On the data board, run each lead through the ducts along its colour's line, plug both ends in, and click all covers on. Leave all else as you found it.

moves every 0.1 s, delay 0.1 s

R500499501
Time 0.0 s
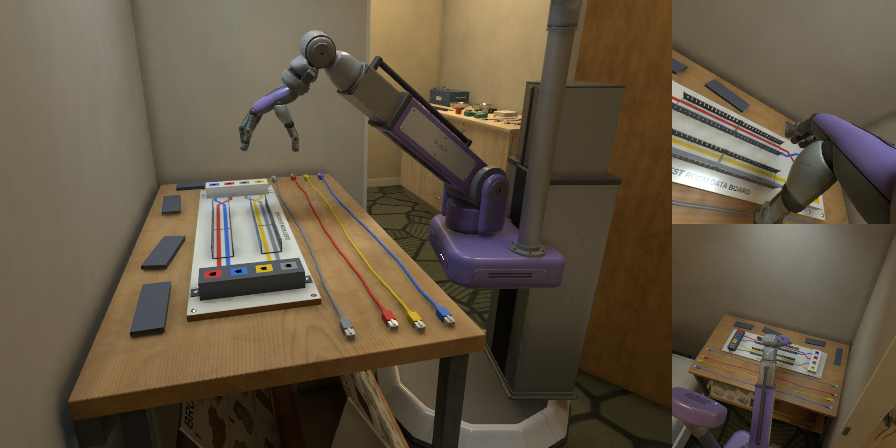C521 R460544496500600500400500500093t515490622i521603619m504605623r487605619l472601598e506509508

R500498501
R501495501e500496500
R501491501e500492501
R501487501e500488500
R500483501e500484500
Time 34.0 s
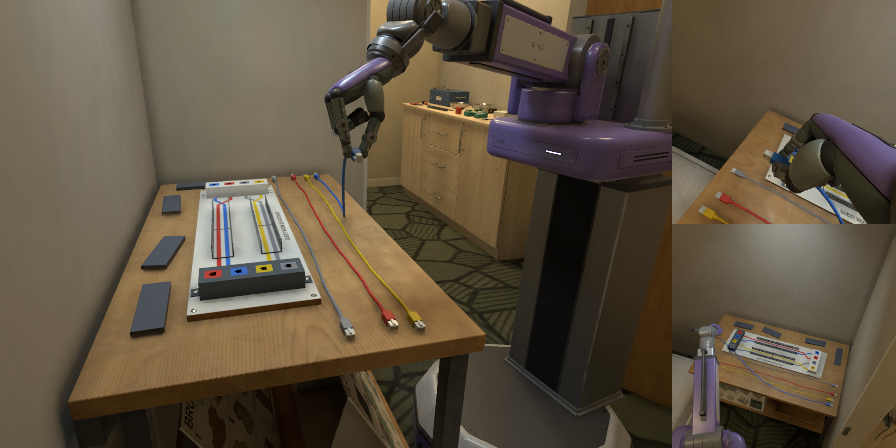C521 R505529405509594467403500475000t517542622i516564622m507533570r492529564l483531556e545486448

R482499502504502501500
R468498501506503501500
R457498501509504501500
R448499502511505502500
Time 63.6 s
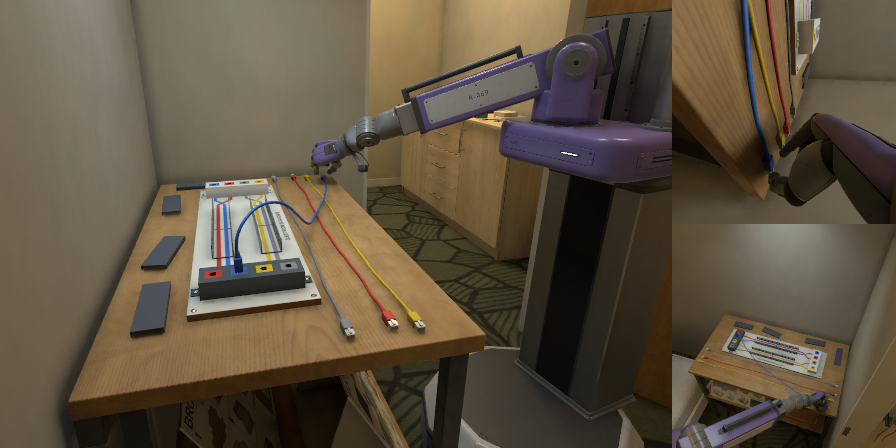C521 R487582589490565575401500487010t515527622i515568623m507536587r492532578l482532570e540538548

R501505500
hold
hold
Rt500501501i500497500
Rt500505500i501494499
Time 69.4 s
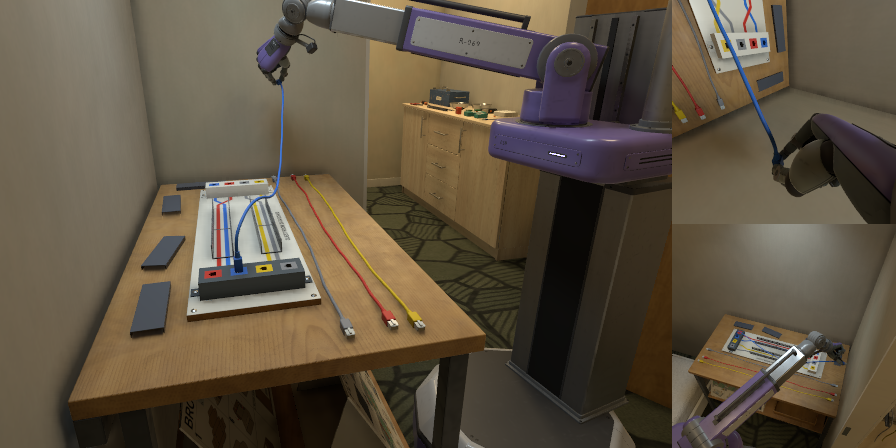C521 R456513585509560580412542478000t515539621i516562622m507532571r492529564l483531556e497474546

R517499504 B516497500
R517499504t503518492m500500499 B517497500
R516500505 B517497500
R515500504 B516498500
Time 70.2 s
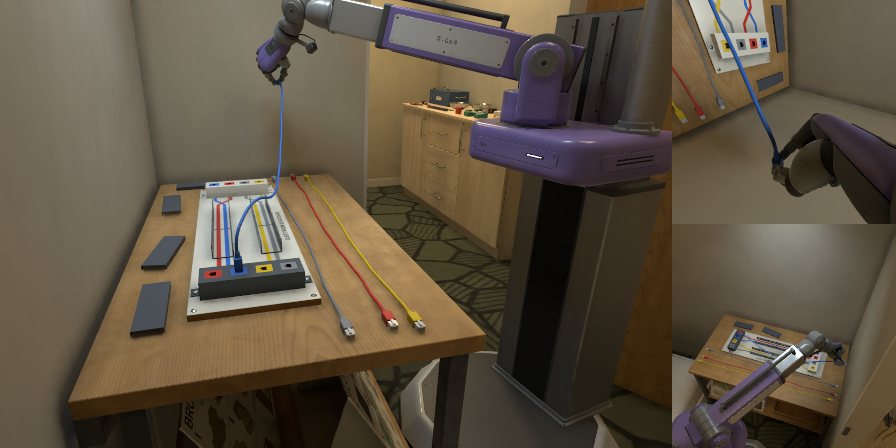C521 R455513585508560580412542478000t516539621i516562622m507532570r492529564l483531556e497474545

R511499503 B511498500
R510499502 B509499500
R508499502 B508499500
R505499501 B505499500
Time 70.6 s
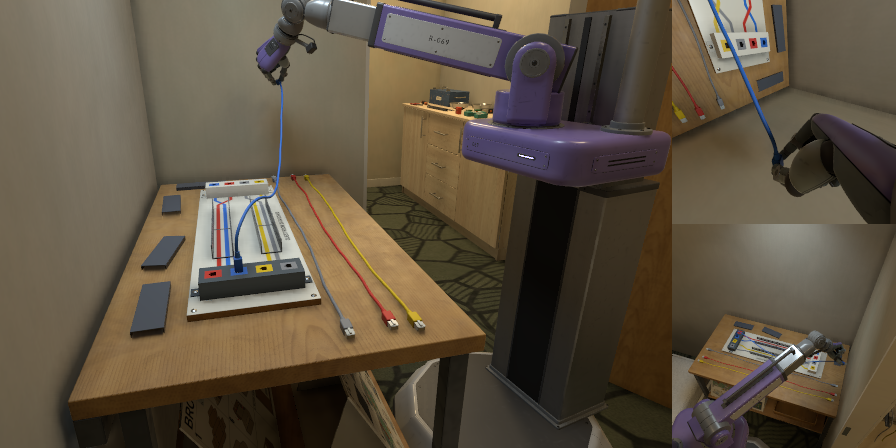C521 R455513585509559580412542478000t516539621i516562622m507532570r492529564l483531556e496474545

R504499501 B503499500
hold
hold
hold
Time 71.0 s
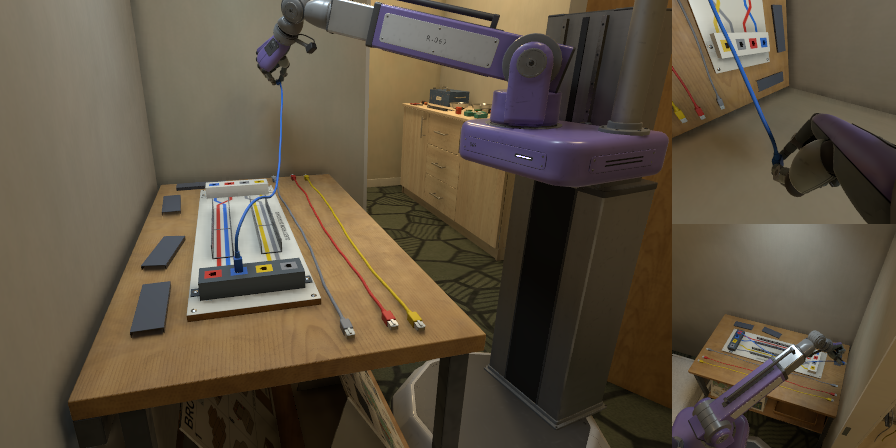C521 R455513585509559580412542478000t516539621i516562622m507532570r492529564l483531556e496474545

R492499498500500498500
R482499496501500496500
R468498493502500493500
R458498491503500490500
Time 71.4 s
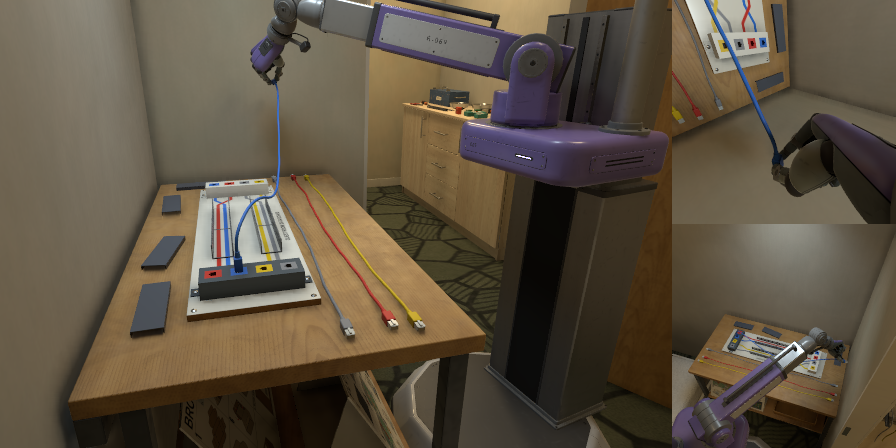C521 R450512584511558580414546478000t516539621i516562622m507532570r492529564l483531556e492474544

R450497490503500488500
R446498489503499487500
R445498488503499487500
R446499489504499487500
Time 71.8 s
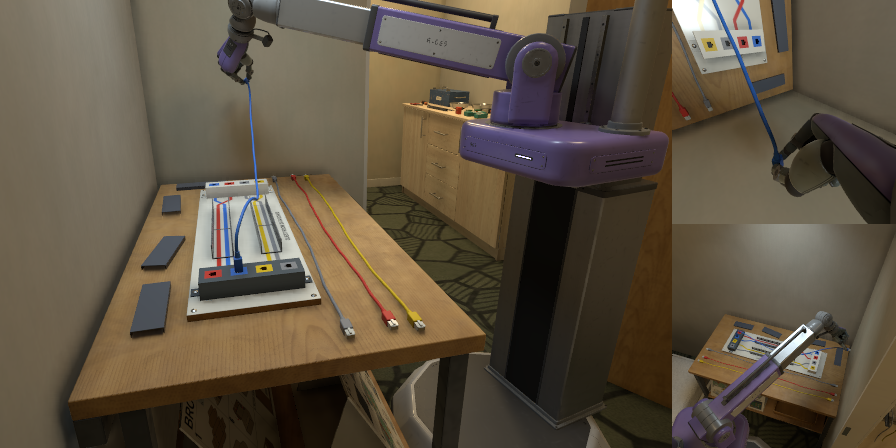C521 R430511580521552583424562480000t516539621i516562622m507532570r492529564l483531556e466471540

R452510492504500488500
R459524494503500489500
R476540498502500492500t501517493
R493549502501499495500
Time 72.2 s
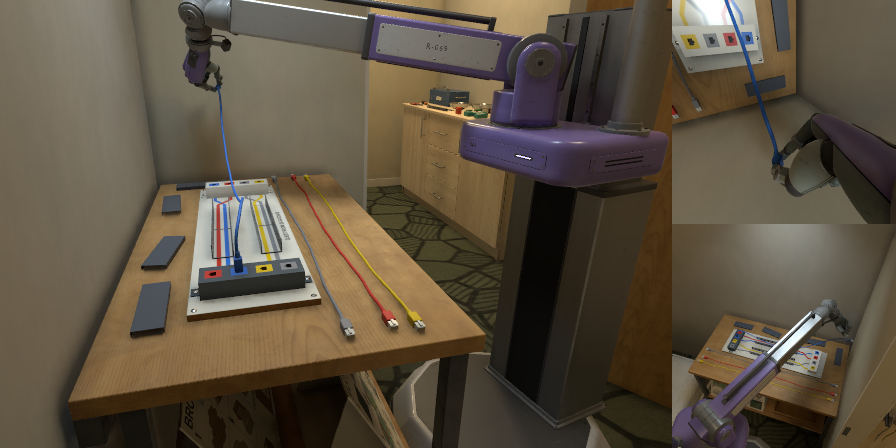C521 R411518577529543585435575484000t516539621i516562622m507532570r492529564l483531556e438475536

R504553505501500497500
R508553506500500497500
R514551507500500496500
R523547508501500495500
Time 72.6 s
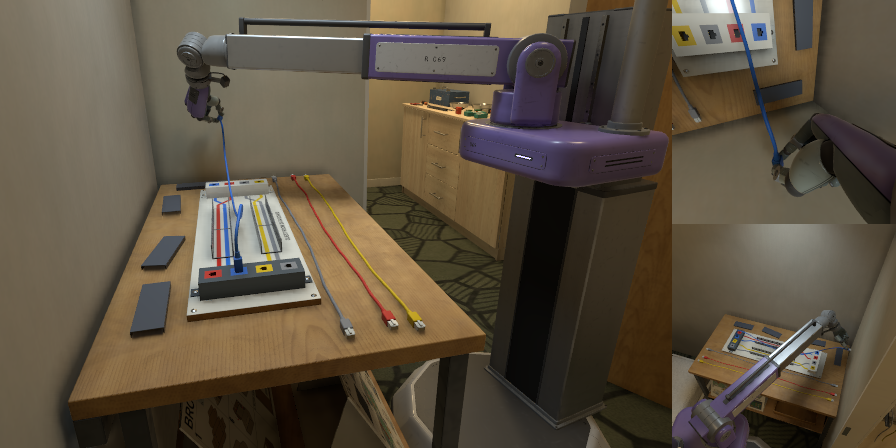C521 R412540579532541586440579485000t515539622i516562622m507532570r492529564l483531556e434494537

R534540509502500494500
R542533510502500492500
R547527511502500491500
R548526511502500491500
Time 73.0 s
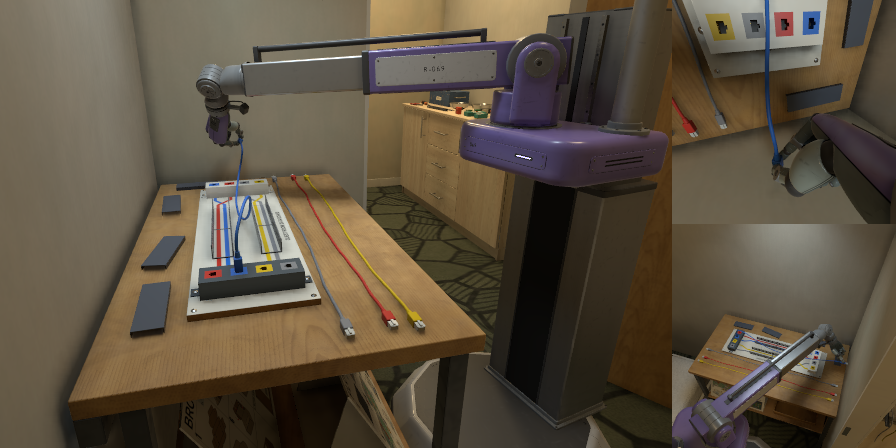C521 R426556583535534587448585487000t515539622i516562622m507532570r492529564l483531556e443511539

R548526510501501491500
R546526510501503491500
R538524508501508490500
R529522505501513490500
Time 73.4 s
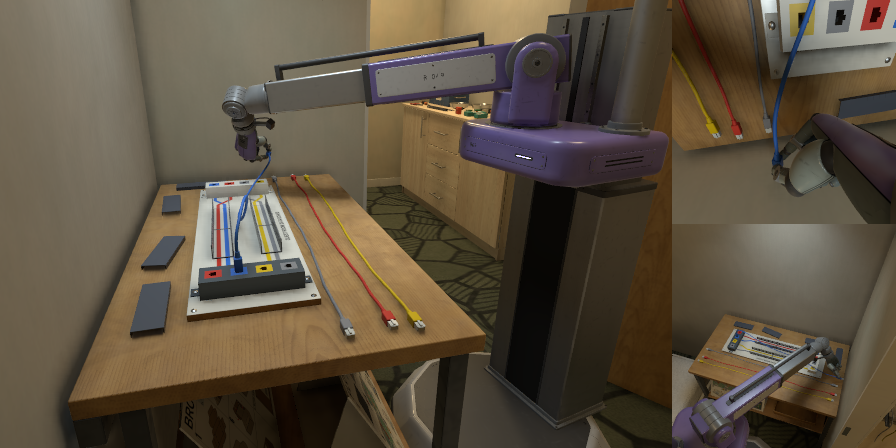C521 R446567588542528587459591491000t515539622i516562622m507532570r492529564l483531556e456522542

R520519503501516491500
R515517502501517492500
R512514502500516493500
R510512502500514494500
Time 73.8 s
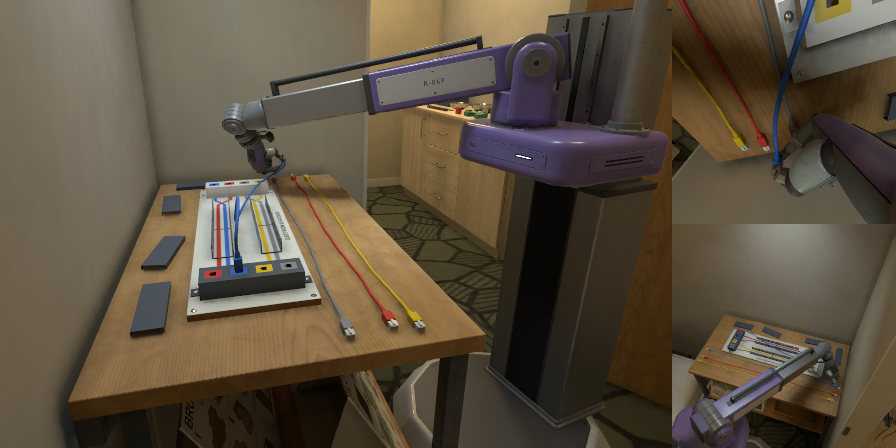C521 R455575589563520576470596500000t515539622i516562622m507532570r492529564l483531556e454532546

R507507501500509496500
R504504500500505497500
hold
R501500500500501500500
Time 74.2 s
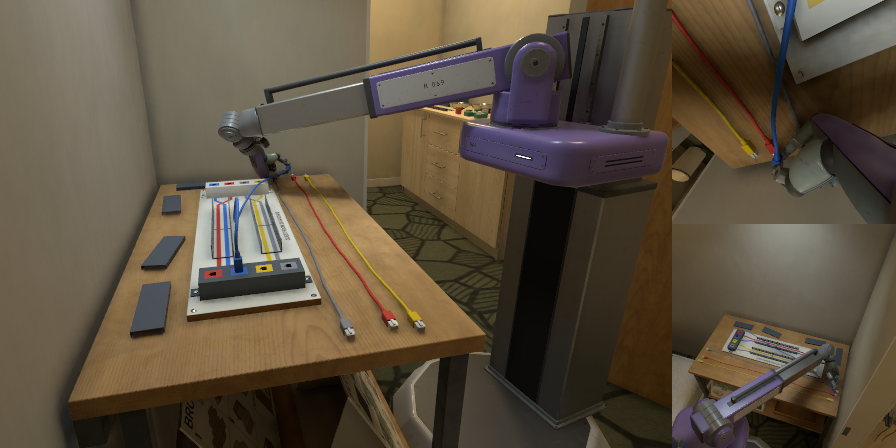C521 R458578589572516568476597503000t515539622i516562622m507532570r492529564l483531556e449537550

hold
hold
R498498497500500502500t501509497i501490498r500500499
R496496495501500505500t500501500i500501500r500500499
R494495494501500507500t500499500r499500500
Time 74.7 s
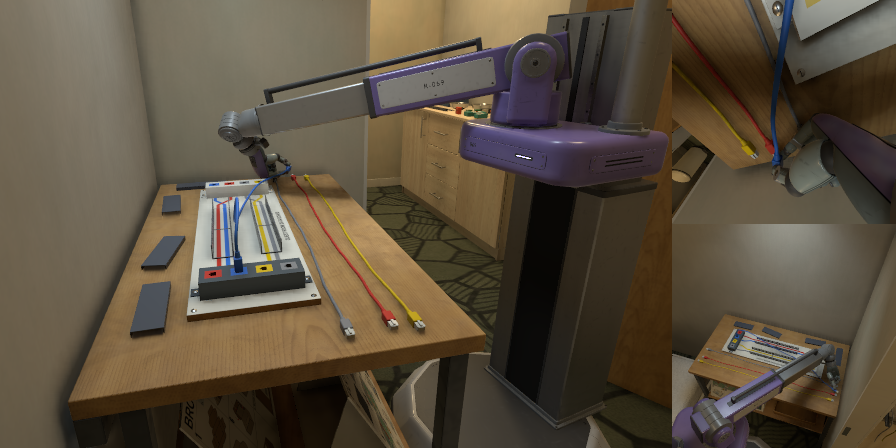C521 R457578589572516567475597503000t515538622i516562622m507532570r492529564l483531556e449536550

R494494494501500508500r499500500
R496494495501500511500t500499499i499500500r499500500
R498494498502500515500i500501500r500500499
R500495500502500517500t500495500i499505501m500500501r501500500l500500501
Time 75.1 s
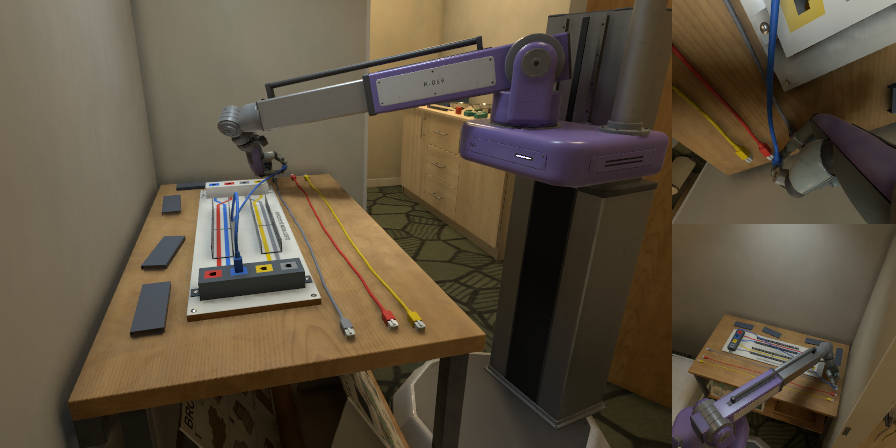C521 R455576586570524567464593504000t515536622i515564622m507532570r491529565l483531556e451532547

R501495501502500519500t500491500i500506500m500500503r500500503l499501504
R501496501502500520500m500502511r500502509l500500506
R501496501503500519500m500501507l500500510
R502496501503499519500m500501508l500500506
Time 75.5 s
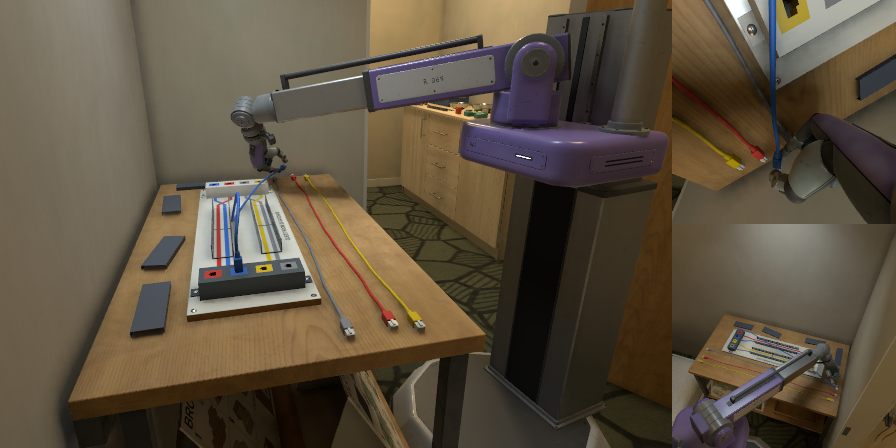C521 R454575586562539568441580507007t515529622i515570623m507533574r492529568l482532560e461527546

R502496501502499519500i500499500m500501506r500501505l500501508
R503497501502500520500i500498500l500500504
R503498501503500520500l500501504
R503499501503500520500i500498500m499502504r500500501l500501502
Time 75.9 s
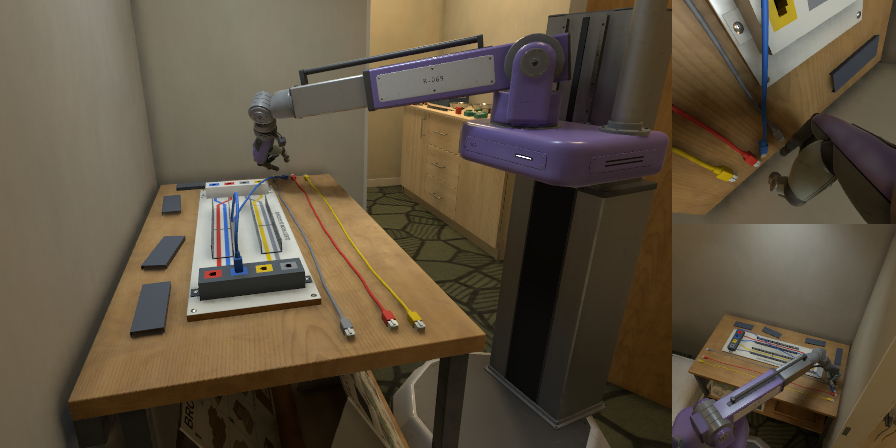C521 R454575587549552570421561510009t515528621i515570623m507534583r492531576l482532568e473525544

R503499501503499519500l500501502
R504500501502499519500
R505501501502500519500
R505501500503500519500
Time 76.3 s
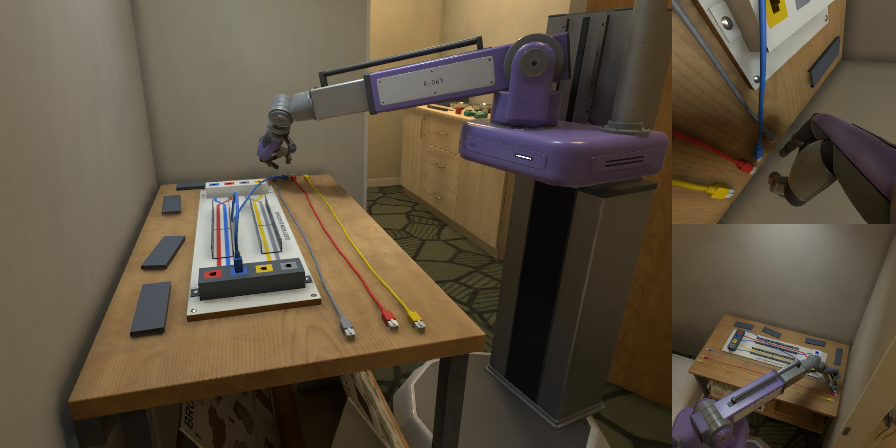C521 R455575587533561572408536511009t515527621i515568623m506536587r492531578l482532570e486526543

R505502500503500519500
R505502500502500517500
R505502500502500515500
R503502500501499511500
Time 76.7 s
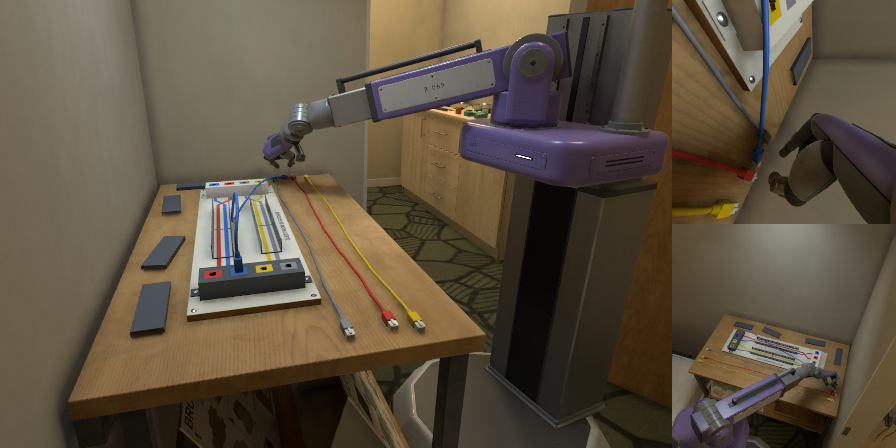C521 R456576588517565574401511513009t515527621i515568623m506536587r492531578l482532570e498531541

R502501499501499506500
hold
hold
hold
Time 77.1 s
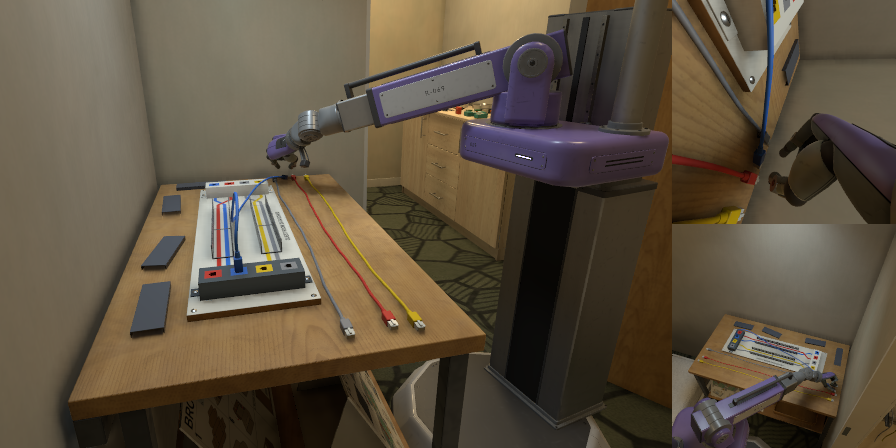C521 R456577588509566575401500512009t515527621i515568623m506536587r492531578l482532570e502534541

hold
hold
hold
hold
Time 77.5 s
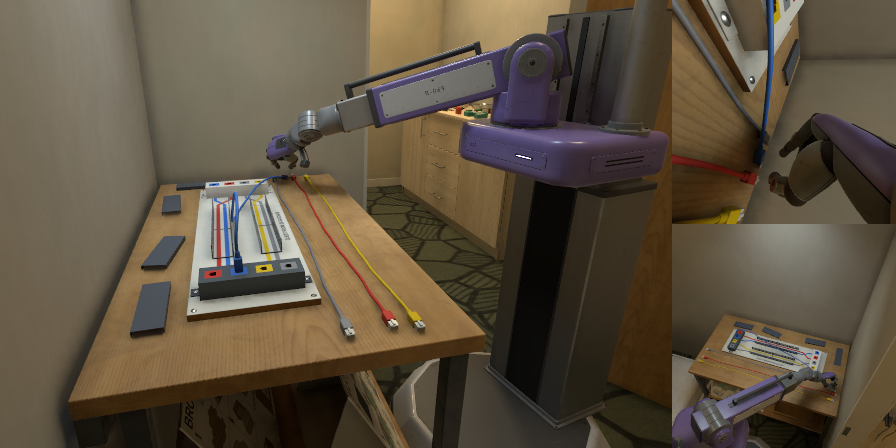C521 R456576588509565575401500512009t515527621i515568623m506536587r492531578l482532570e502534541

R500499501500497500500
R501499502500494500500
R502500502500489500500
R502500503499485500500
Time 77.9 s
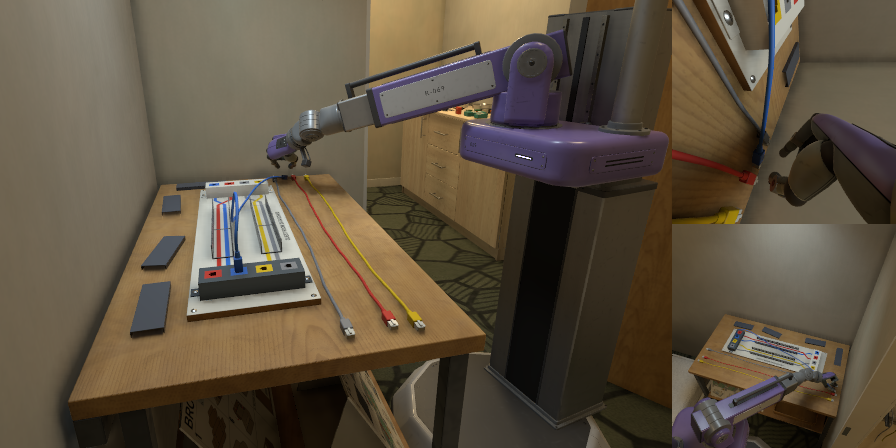C521 R456576588506565575400500508009t515527621i515568623m506536587r492531578l482532570e503533542

R502500504499482500500
R502499504500482501500
R502499504500483501500
R502499504500486500500
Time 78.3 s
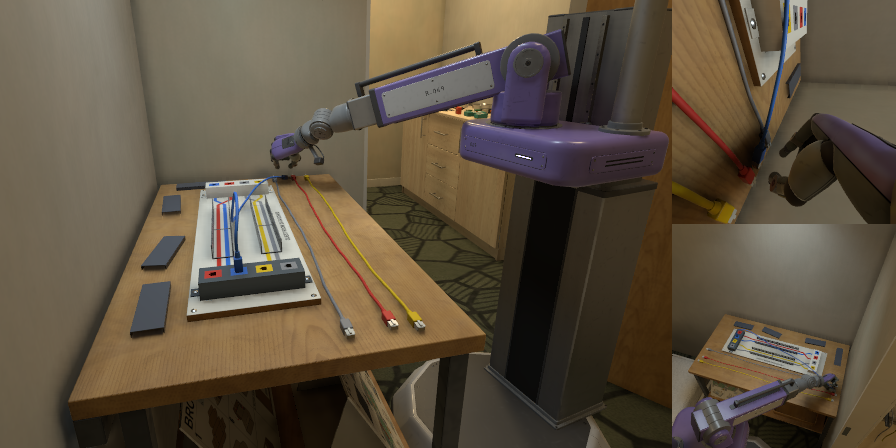C521 R456577589488566574401500484009t515527621i515568623m506536587r492531578l482532570e511533548

R501499503500490500500
R500499501500494500500
R500500500500497500500
hold
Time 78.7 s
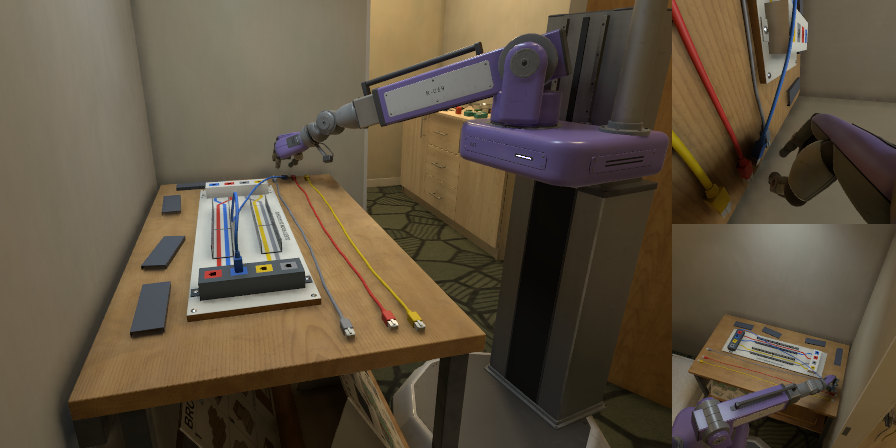C521 R456576590477566572405500470009t515527621i515568623m506536587r492531578l482532570e514533553

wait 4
R500499500
hold
hold
R500499499499502500500i500497500
R500499498497505500500t500504500i500496499
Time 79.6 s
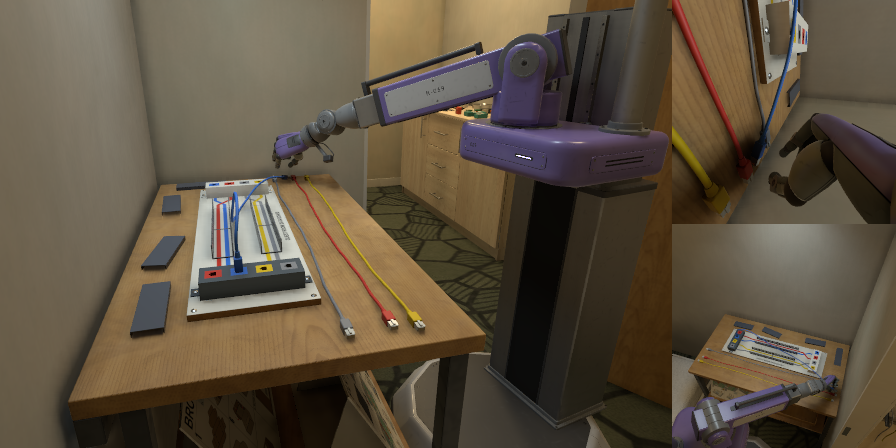C521 R456576590476566572405500469009t515527621i515568623m506536587r492531578l482532570e514533554

R499499496495509500500
R499498495493513500500i500498500
R499497495491516499500t500502499i500498500m500500499l501500500
R498497495491517499500t500499501i499506501l500500501
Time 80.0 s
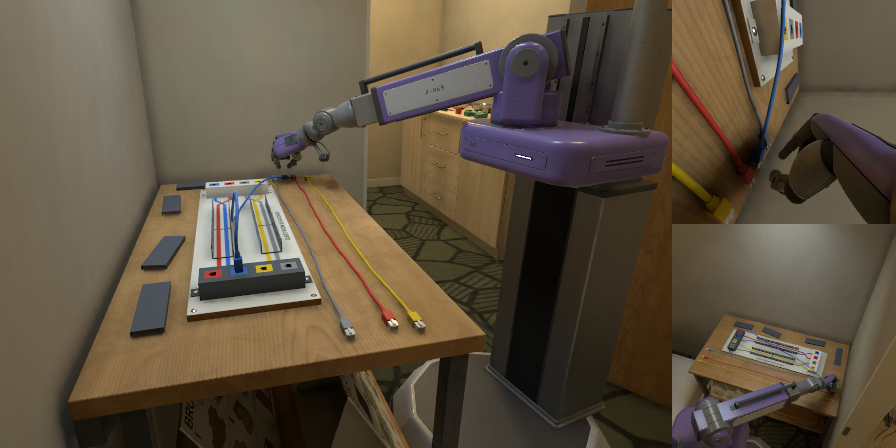C521 R456576589485570569402498480004t515531621i516564622m506536587r492531578l482532570e512532551

R498498495491517499500t500500501i500502500
R499497495491516500500t500500501i500498500
R500497496492515500500t501508498i502488498m501499498r500500498l501500499
R500498497493513500500t500501500i500502500m500500501r499500500l501500500
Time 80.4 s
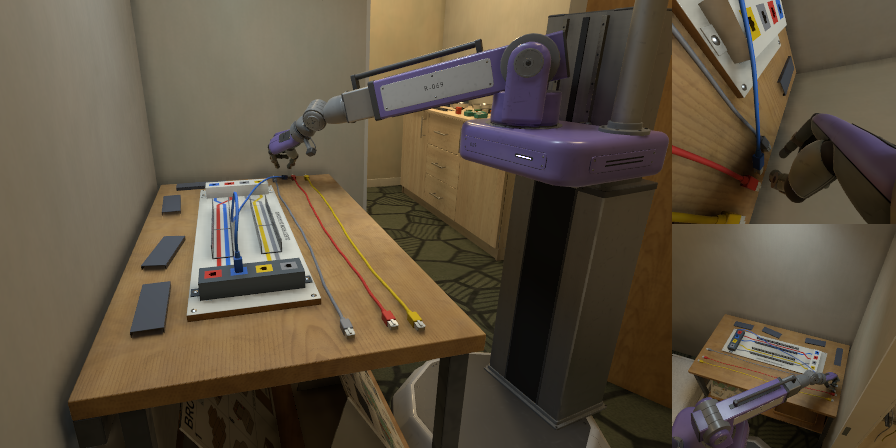C521 R456576587501579561400499504005t515531622i515565623m506536586r492531578l481532571e505528548

R499499497495509500500i500502500
R499499498497505500500i499504501
hold
hold
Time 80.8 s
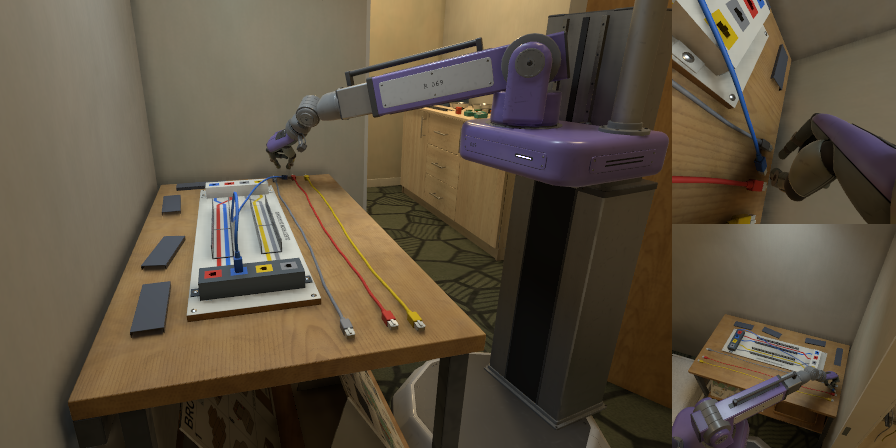C521 R456576586509584554402499518003t515533622i516564622m506536587r491531578l482532570e502526547

hold
hold
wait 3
R500505499
R500512499
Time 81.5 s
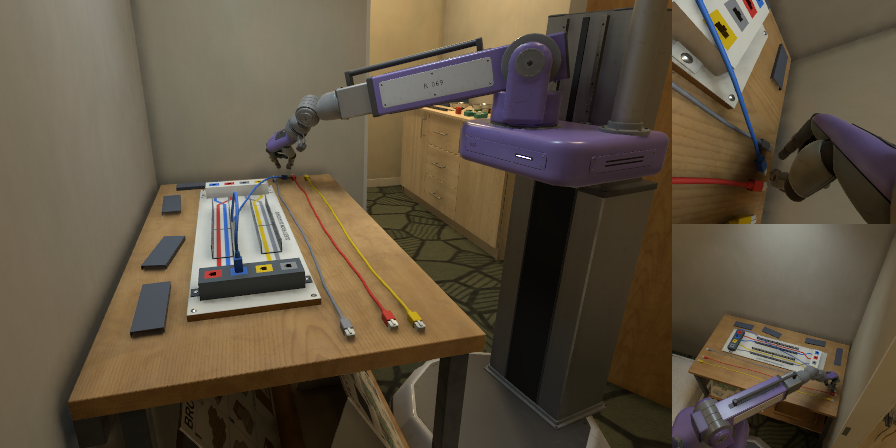C521 R456576586509584554402500518003t515532622i516563622m506536587r491531578l482532570e502526547

R500515500501501499500
R500514500
R500512499
R500509499
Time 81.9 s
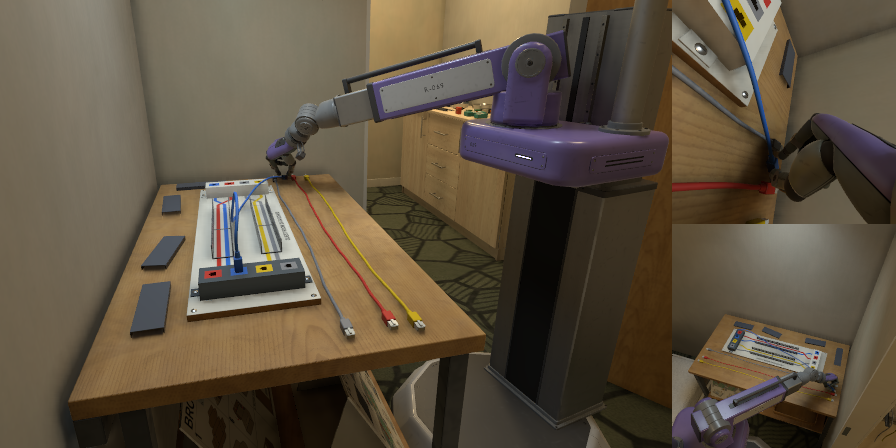C521 R456582585511583555402500519003t515532622i516563622m506536587r491531578l482532570e501531546

R501505500
hold
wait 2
Rt500505500i501497500
Rt500507500i501495499
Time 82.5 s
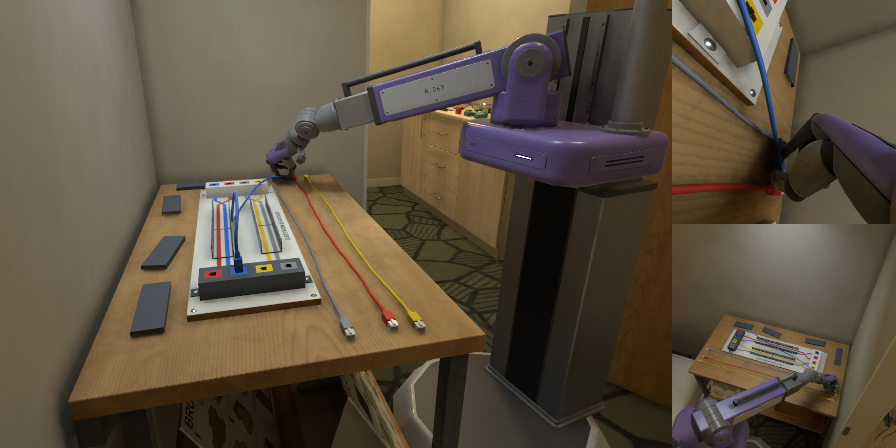C521 R456584585511583555402500519003t515532622i516563622m506536587r491531578l482532570e501533546

hold
Rt500501499i500499500
Rt501508496i501493498m500500498r500500498l501500499
Rt502515493i502485496m501498496r501499496l501500497
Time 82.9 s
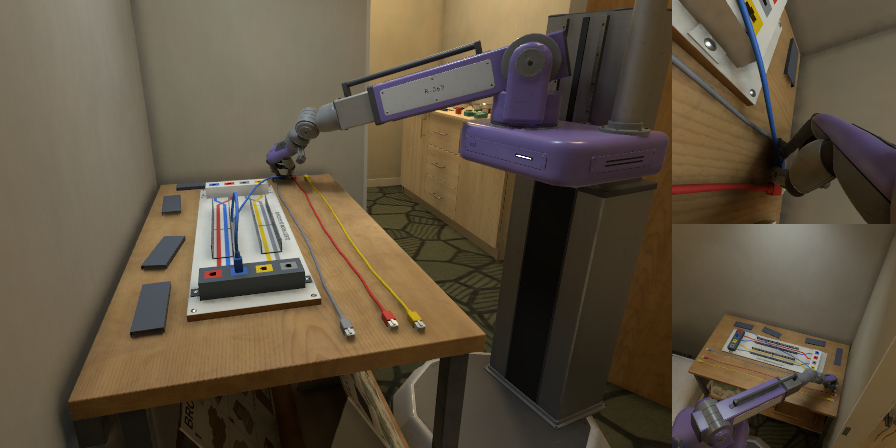C521 R456584585511583555402500519000t515536623i516561622m506536587r491531578l482532570e501533546

Rt502519492i503480494m501498496l502499496
Rm501498496r500499496l502499496
Rt502519492i503481494m500498496r500499496l502500496
Rt503520492m500498496r500499496l501500496
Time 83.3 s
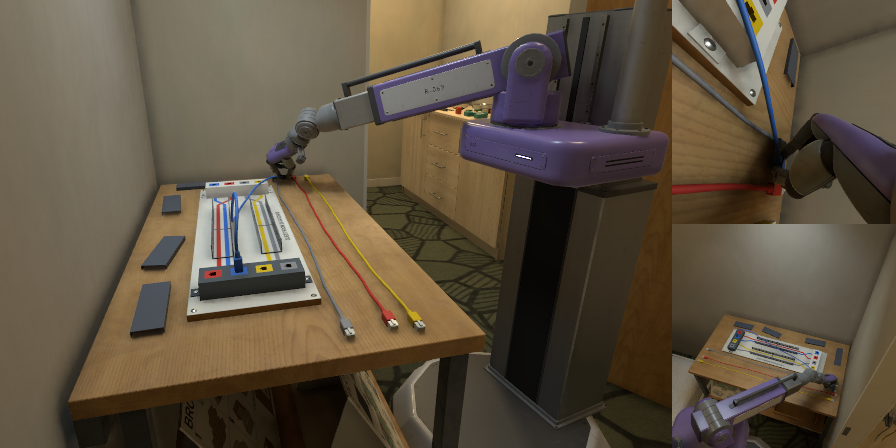C521 R456584585511583555402500519000t515536622i516558622m507534583r492530575l483531566e501533546

Ri503483494m500499496r500499496l501499496
Rm500499496r500499496l501499496
Rm500499496r500499496l501500496
R499495499500499500500m500499496r500499496
